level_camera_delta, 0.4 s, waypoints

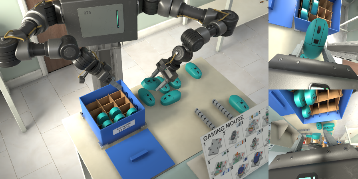R -107 980 956, 58 81 11, -44 20 88, 68. L 79 1069 1034, -58 81 -10, -45 -21 87, 60. Base. Camera 2078, -2 73 68, 100 2 0

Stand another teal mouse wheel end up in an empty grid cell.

R511487512526528490500 L416481454473528511490 B500500500
